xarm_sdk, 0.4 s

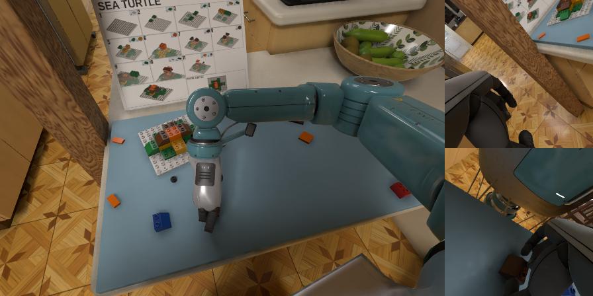R 373 -83 26, 0 0 -100, -88 48 0, 26, tips 16 19 106, 16 75 108, 7 43 74. L 431 381 135, 0 0 -100, -91 42 0, 26, tips 16 -18 106, 16 -76 108, 6 -44 74. Base. Head -24 52. Camera 199 -31 471, 56 -25 -79, -41 -91 0
right.set_servo_cartesian([372.6, -83.5, 25.6, 179.9, 0.0, -118.5])
right.set_gripper_position(228)
right.move_thumb(15.9, 18.5, 106.4)
right.move_index(16.2, 75.1, 107.9)
right.move_middle(6.6, 43.4, 73.9)
left.set_servo_cartesian([430.8, 380.9, 135.4, -179.9, -0.1, -114.9])
left.set_gripper_position(232)
left.move_thumb(16.1, -18.5, 106.0)
left.move_index(16.2, -75.6, 107.7)
left.move_middle(6.4, -43.8, 74.4)
base.move(0.0, 0.0, 0.0)
head.move(-24.0, 52.1)

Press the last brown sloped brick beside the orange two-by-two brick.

right.set_servo_cartesian([372.6, -83.5, 25.7, 179.9, 0.0, -118.5])
right.set_gripper_position(148)
right.move_thumb(16.9, 23.4, 106.4)
right.move_index(17.0, 66.0, 107.9)
right.move_middle(6.6, 43.6, 73.5)
left.set_servo_cartesian([430.7, 380.9, 135.3, -179.9, -0.1, -114.9])
left.set_gripper_position(236)
left.move_thumb(16.0, -18.4, 106.0)
left.move_index(16.2, -75.7, 107.7)
left.move_middle(6.4, -43.5, 74.0)
base.move(0.2, 0.0, 0.0)
